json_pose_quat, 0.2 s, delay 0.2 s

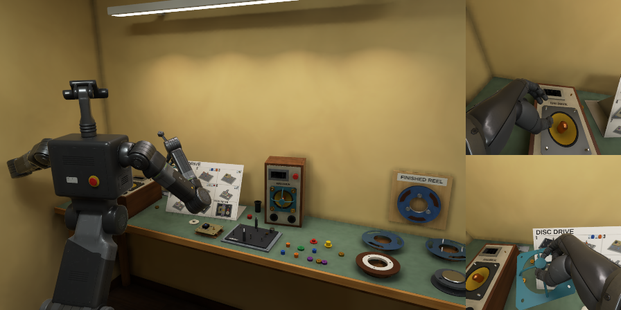R 414 -165 291, 24 60 -77, 93 -36 0, 12, tips 15 28 124, 15 66 125, 7 45 63, -10 43 56, -22 42 51. L 479 179 224, 10 -69 -72, -99 -14 -1, 36, tips 15 -21 124, 24 -72 125, 6 -72 125, -10 -40 66, -21 -39 59. Base. Camera -1314 -908 836, 94 21 -26, 21 -98 -2
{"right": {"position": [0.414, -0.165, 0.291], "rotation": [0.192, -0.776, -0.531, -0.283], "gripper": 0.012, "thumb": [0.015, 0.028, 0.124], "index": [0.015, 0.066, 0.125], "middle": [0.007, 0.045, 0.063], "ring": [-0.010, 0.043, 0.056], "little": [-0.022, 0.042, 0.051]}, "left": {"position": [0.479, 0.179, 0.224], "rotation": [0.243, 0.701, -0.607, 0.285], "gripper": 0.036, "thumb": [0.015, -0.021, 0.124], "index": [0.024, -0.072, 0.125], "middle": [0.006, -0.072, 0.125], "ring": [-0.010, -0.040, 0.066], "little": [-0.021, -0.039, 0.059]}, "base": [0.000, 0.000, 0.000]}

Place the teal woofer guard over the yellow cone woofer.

{"right": {"position": [0.430, -0.068, 0.269], "rotation": [0.172, -0.806, -0.484, -0.296], "gripper": 0.000, "thumb": [0.015, 0.039, 0.121], "index": [0.016, 0.055, 0.122], "ring": [-0.010, 0.043, 0.055], "little": [-0.021, 0.041, 0.051]}, "left": {"position": [0.487, 0.202, 0.241], "rotation": [0.273, 0.694, -0.583, 0.322], "thumb": [0.015, -0.022, 0.124], "index": [0.024, -0.071, 0.125], "middle": [0.006, -0.071, 0.125], "ring": [-0.010, -0.041, 0.065]}}
